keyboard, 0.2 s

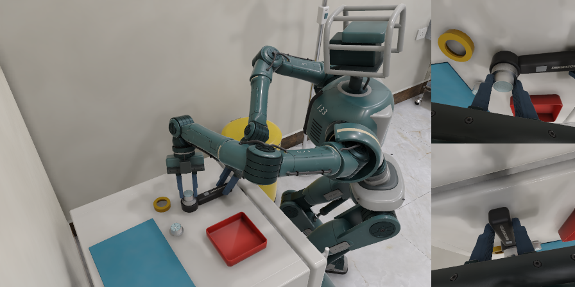R -5 869 863, -51 82 -28, 48 0 -87, 30. L -112 833 807, 4 91 -41, 99 0 10, 31. Base. Camera 892, -2 62 78, 100 3 0

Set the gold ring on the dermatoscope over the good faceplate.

R> x14 L> z16
